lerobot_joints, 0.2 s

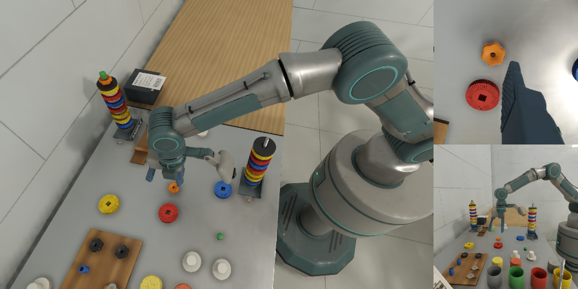R joints -33 46 72 0 62 -75, 594 367 76, 0 0 -100, -95 -32 0, 72. Torso joints 89. Camera 384 591 714, 21 -51 -83, -90 -44 4
{"j1.pos": -33.1, "j2.pos": 46.1, "j3.pos": 72.1, "j4.pos": -0.2, "j5.pos": 61.7, "j6.pos": -75.2, "grip.pos": 80, "t1.pos": 89.3}

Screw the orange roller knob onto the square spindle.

{"j1.pos": -33.1, "j2.pos": 46.3, "j3.pos": 72.1, "j4.pos": -0.1, "j5.pos": 61.5, "j6.pos": -75.3, "grip.pos": 80, "t1.pos": 89.3}
